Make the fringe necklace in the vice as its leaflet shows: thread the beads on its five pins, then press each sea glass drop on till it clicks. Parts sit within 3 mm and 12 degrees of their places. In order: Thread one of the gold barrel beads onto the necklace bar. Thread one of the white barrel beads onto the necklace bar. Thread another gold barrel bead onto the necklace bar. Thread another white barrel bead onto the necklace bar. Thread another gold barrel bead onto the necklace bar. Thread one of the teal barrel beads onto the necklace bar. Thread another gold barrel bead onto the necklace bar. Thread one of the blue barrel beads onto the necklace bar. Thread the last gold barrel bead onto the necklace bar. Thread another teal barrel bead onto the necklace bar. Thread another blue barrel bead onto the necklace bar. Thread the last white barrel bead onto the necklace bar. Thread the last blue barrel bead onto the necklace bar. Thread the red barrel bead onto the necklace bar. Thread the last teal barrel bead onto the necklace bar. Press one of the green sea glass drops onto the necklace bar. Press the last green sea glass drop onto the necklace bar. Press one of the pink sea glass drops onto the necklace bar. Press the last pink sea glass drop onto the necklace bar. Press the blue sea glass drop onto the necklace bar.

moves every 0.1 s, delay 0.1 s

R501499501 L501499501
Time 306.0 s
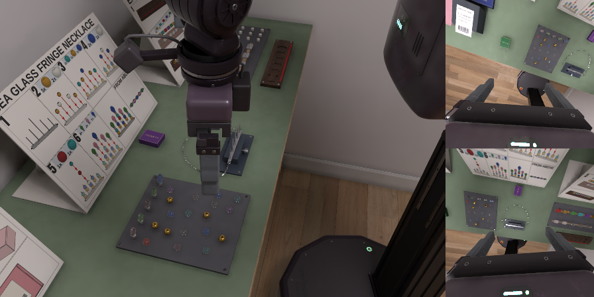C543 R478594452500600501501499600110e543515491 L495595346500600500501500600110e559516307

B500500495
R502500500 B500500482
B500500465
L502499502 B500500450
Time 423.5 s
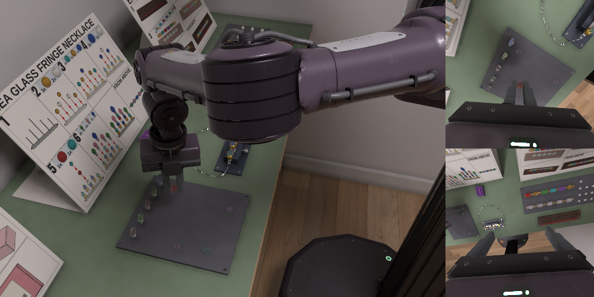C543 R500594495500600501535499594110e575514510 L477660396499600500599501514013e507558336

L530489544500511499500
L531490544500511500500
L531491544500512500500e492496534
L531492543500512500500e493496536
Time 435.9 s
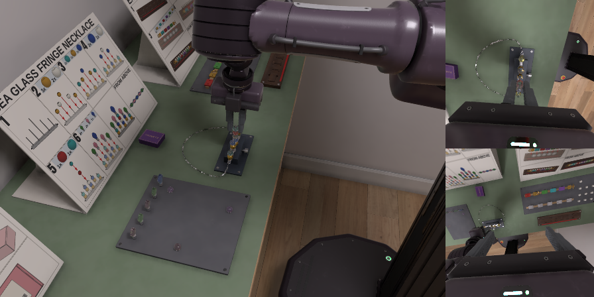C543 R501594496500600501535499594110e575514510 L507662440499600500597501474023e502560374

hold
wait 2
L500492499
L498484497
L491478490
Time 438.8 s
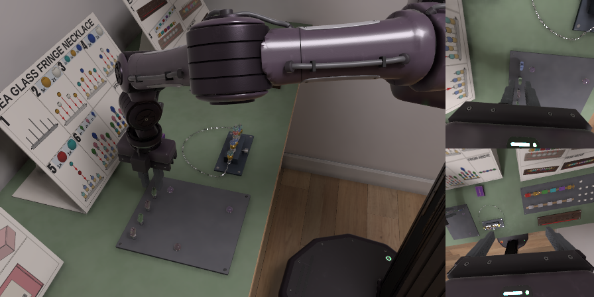C543 R501594495500600501535499594110e575514510 L461671402499600500597501474021e502561353

hold
L502508499499506499500
L502517499499510499500
L501516500500507500500e499515508
L500509500e500513503
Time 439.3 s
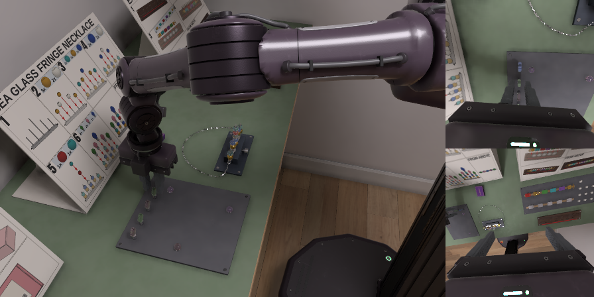C543 R501594495500600501535499594110e575514510 L461676402501600499594499465021e502565355

L502504499e500508502
L502500500
hold
L501499500500500500479
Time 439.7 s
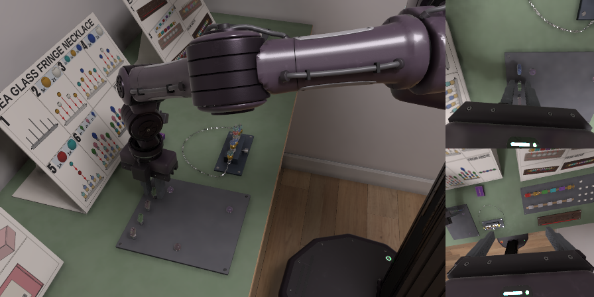C543 R501594495500600501535499594110e575514510 L461678402500600500594500465021e502566355

L501499500
hold
hold
hold
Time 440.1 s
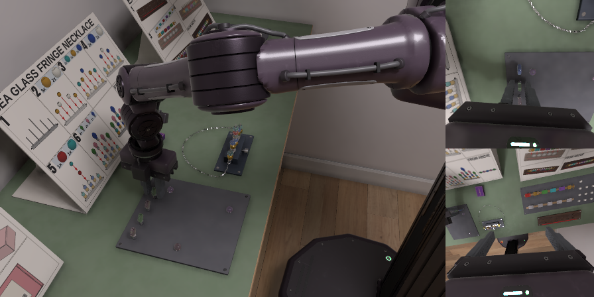C543 R500594495500600501535499594110e575514510 L461678402501600500594499465018e502567355

hold
L501498500
L501491500
L503483500
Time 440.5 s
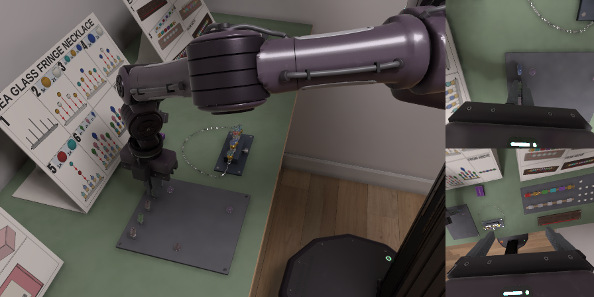C543 R500594495500600501535499594110e575514510 L461677402500600500593499465006e502566354

L509473503
L516467509500499500500
L529471517500498500500
L541479524499498500500
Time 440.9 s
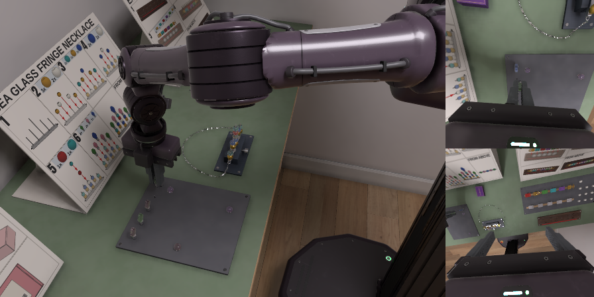C543 R500594495500600501535499594110e575514510 L466665405500600500594500466006e503559350

L545485527499497500500
L546489528500497499500e498495511
L547493528500497499500
L546496528500497500500
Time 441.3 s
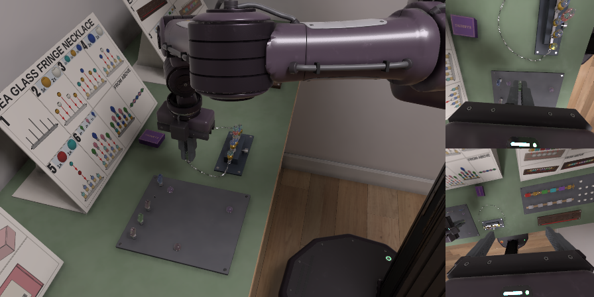C543 R501594495500600501535499594110e575513510 L485659416500600499595500470006e502557353

L542500524
L534501520500498500500
L524503513
L513503507
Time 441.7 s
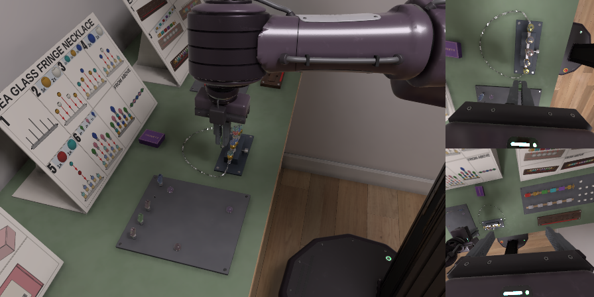C543 R501594496500600501535499594110e575514510 L502659427500600499596500473006e502560360

L506502503501500499500
hold
L501500499
hold
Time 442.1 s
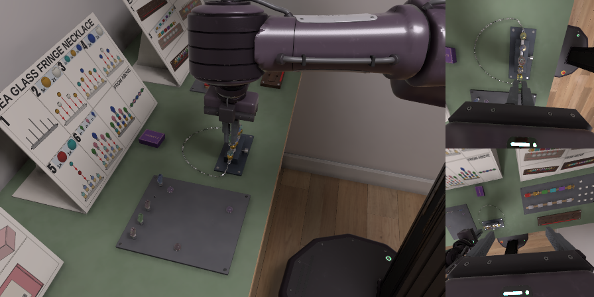C543 R501594496500600501535499594110e575513510 L504660428501600500596499473006e502561361

hold
hold
Re498506496 L500503499500499501500
L500507500
L500507500
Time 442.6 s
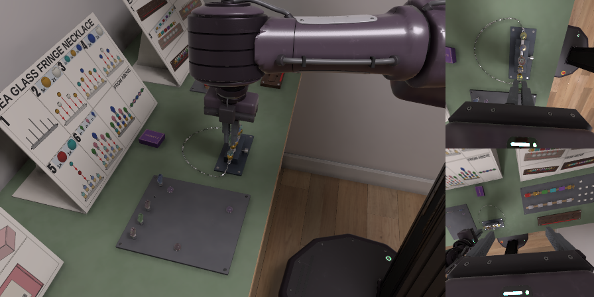C543 R501594496500600500535499594110e575515510 L504662428500600500597500474006e502563361

L500506500
L501507499
L501507499
L501508499
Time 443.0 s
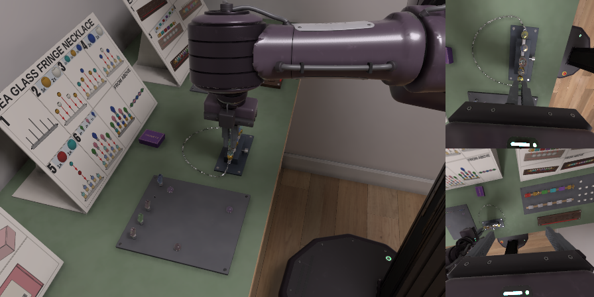C543 R501594496500600501535499594110e575515510 L504665428500600500597500474006e502564361

L500507499
L500509499
hold
L500506499
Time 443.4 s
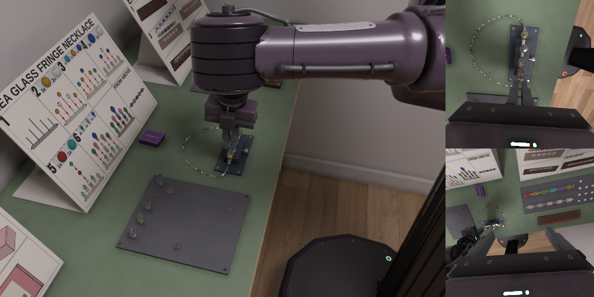C543 R501594495500600501535499594110e575515509 L504666428500600500597500474006e502565362

L500502499
L500499498
L500497499
hold
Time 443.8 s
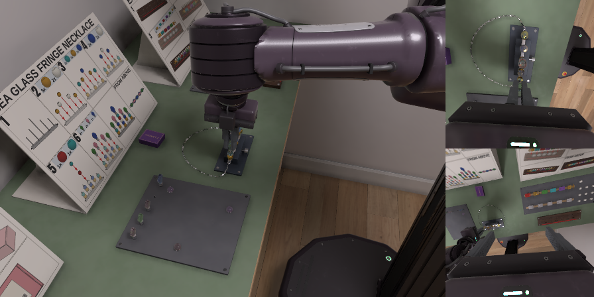C543 R500594496500600500535499594110e575515509 L504666428500600500597500474006e502565361

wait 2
L500497499
L500497499500500500515
L500498499
L500499499
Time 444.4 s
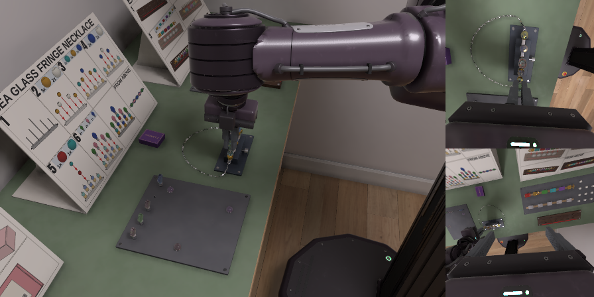C543 R501594496500600501535499594110e575515510 L504666428500600500597500474006e502565361

hold
hold
hold
hold
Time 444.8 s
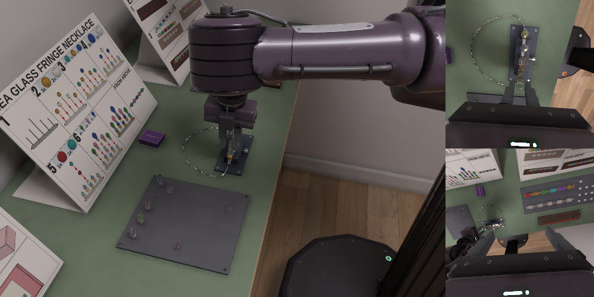C543 R501594495500600501535499594110e575515510 L504665428500600500597500474021e502565361

hold
hold
L502492499
L501483499
L497470496e501481496
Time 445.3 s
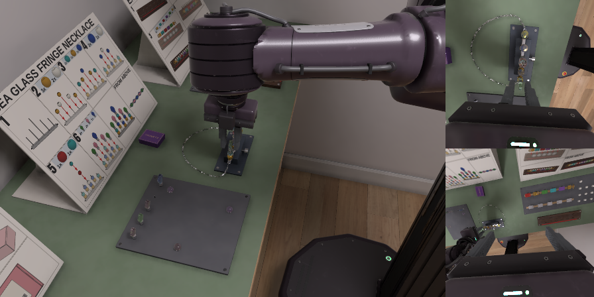C543 R501594496500600501535499594110e575515510 L504663428500600500597500474021e502563360

L493461492e502468491
L482466481e504471483
L471479471e505483475
L464494465
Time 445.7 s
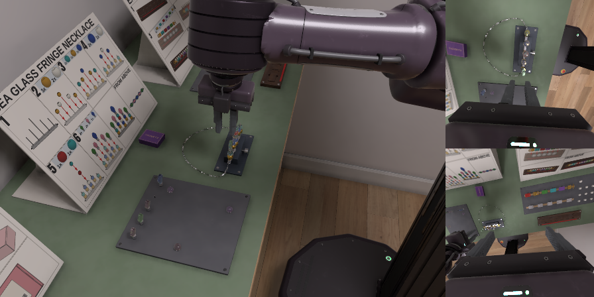C543 R501594496500600500535500594110e575515510 L498649422500600500597500474021e503552352

L462505463
L463512463
L464516465
L466519466
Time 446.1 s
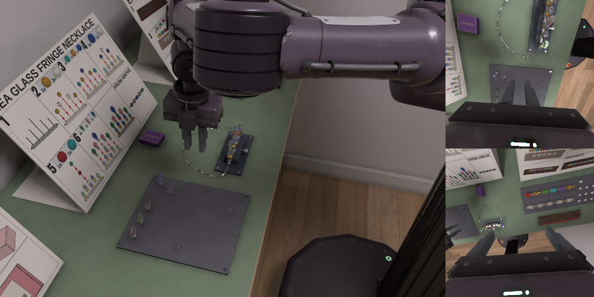C543 R500594495500600501535499594110e575515510 L480652406500600500597500474021e505554342

L467520466
L466522468
L468524469
L473522473
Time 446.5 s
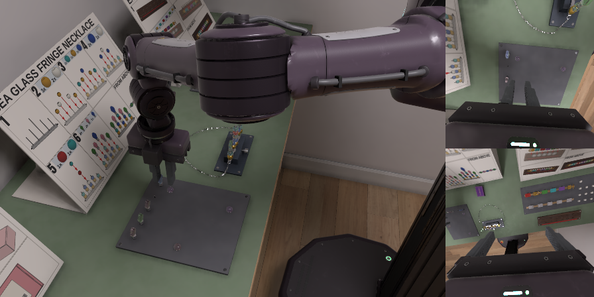C543 R501594495500600501535499594110e575515510 L465662392501600500597499474021e505559340

L478519479
L487514487
L494509493
L498504497
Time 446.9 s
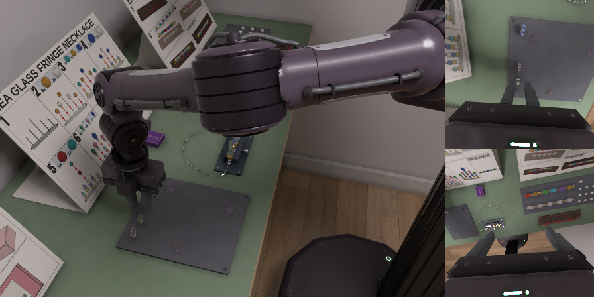C543 R500594495500600501535499594110e575515510 L456670384501600500597499474021e505563341

hold
hold
hold
hold
L502508500500506501500
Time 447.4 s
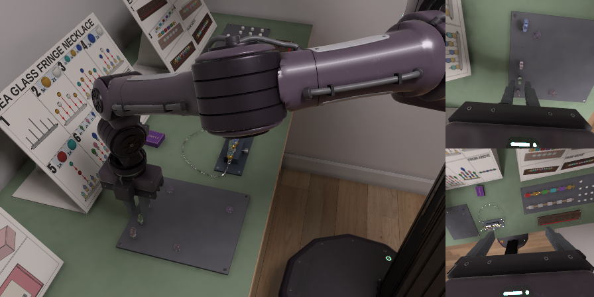C543 R500594495500600501535499594110e575515510 L456671383500600500597500474021e505563341

L502517501500510501500
L502516501500507500500
L501509501
hold
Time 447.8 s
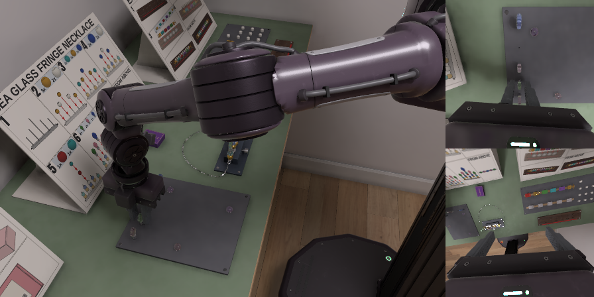C543 R500594495500600501535499594110e575515510 L456677383500600500594500465021e504566343

L501500500
L501499500500500501479
hold
hold
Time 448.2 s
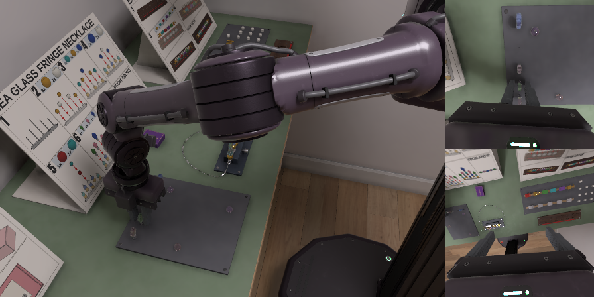C543 R501594495500600501535499594110e575515510 L456678383499600500594501465021e504566343

hold
hold
hold
L502497500
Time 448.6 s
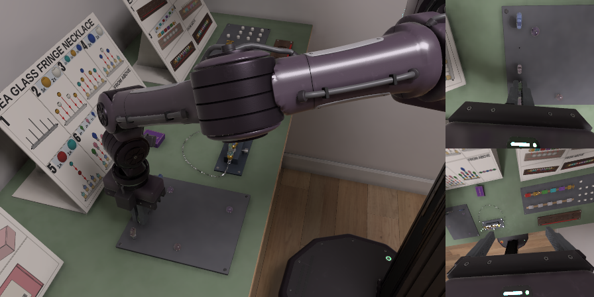C543 R500594495500600501535499594110e575515510 L456678383499600500594501465006e504566343

L502492500
L502485501
Re496501497 L505476505e499487501
L510471511
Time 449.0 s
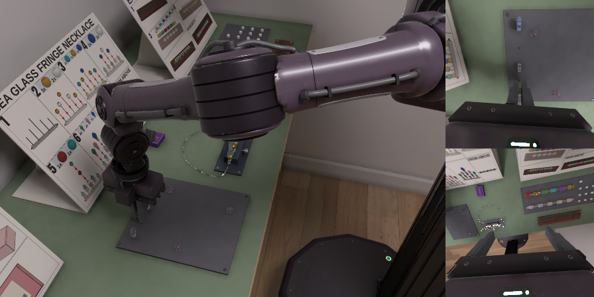C543 R500594495500600501535499594110e575514510 L456672384499600500594501465006e505563341

L518472521499499500500
L526476531499498499500
L530480538
L532484539500499500500
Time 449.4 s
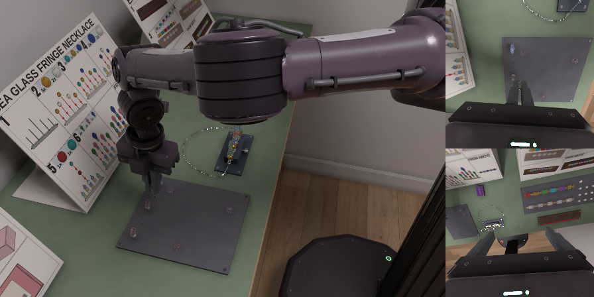C543 R501594495500600501535499594110e575514509 L466661397499600499594500466006e505558342

L533486540500498500500e495495520
L532488539e495495522
L532490540500499500500e495498525
L533491540500498499500e496499529
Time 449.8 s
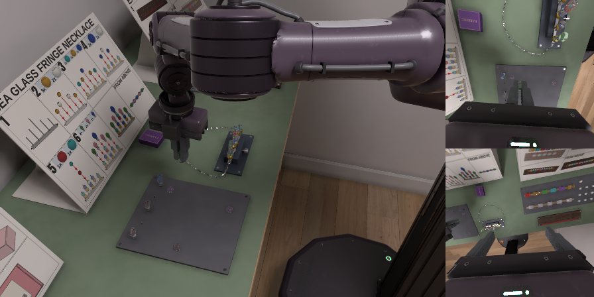C543 R501594495500600501535499594110e575515509 L480656414499600499595501469006e503556350

L532492540
L533494539500499500500
L533495540500498500500
L533498540500498500500e501498540
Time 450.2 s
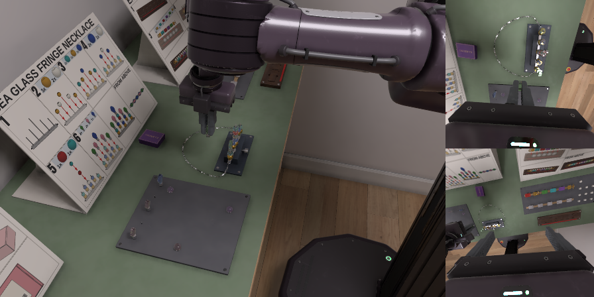C543 R501594496500600501535499594110e575515509 L494653432499600499596500471006e502556364

L532502539e503496541
L531505538501499500500e505501539
L527510532501498500500
L520513523
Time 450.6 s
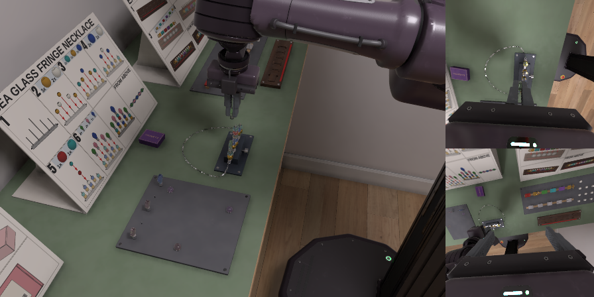C543 R501594496500600500535500594110e575515509 L508656448499600499596500474006e504557381

L511512513
L504510504
L502505500
hold
